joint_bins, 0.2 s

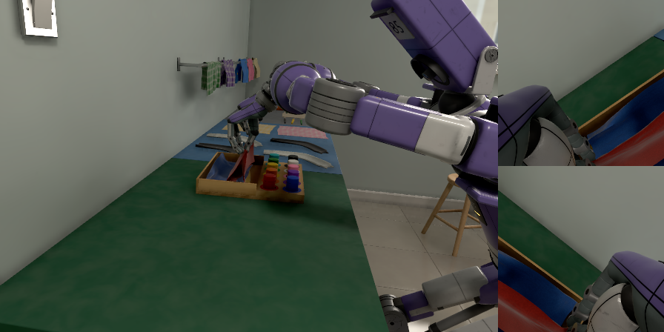R joints 133 64 -81 90 78 -67 22, 632 -338 137, 2 0 -100, 100 9 2, 0, tips 16 34 123, 21 45 124, 5 42 123, -13 47 122. L joints 138 -3 -89 70 62 -85 76, 621 -132 130, 2 0 -100, -100 -3 -2, 0, tips 17 -31 124, 21 -44 124, 4 -43 123, -13 -47 122. Torso joints 237. Base. Camera 467 855 385, 12 -95 -29, -99 -14 6

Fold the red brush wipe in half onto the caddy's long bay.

131 128 130 128 129 124 126 0 128 128 128 128 128 128 128 128 128 128 128 128 130 129 130 129 129 126 127 0 128 128 128 128 128 128 128 128 128 128 128 128 128 128 128 128
